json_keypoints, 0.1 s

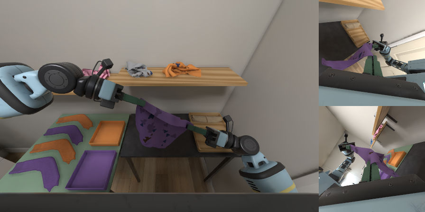R 382 -129 315, 33 94 12, 71 -16 -69, 2. L 383 62 448, 12 -85 -51, -70 -44 57, 2. Base. Head 0 42. Camera 111 0 679, 74 0 -67, 0 -100 0
{"right": {"points": [342.8, -241.9, 300.5, 374.3, -127.7, 322.5, 389.9, -131.2, 307.4]}, "left": {"points": [368.2, 163.7, 509.4, 375.2, 56.7, 454.4, 390.5, 66.3, 442.0]}, "base": [0.0, 0.0, 0.000], "head": [0.001, 0.733]}

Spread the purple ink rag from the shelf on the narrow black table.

{"right": {"points": [341.9, -241.5, 308.4, 371.8, -125.4, 321.6, 386.7, -129.6, 303.9]}, "left": {"points": [364.3, 173.4, 493.6, 372.4, 66.6, 438.4, 386.9, 77.8, 423.8]}, "base": [-0.1, 0.0, 0.000]}
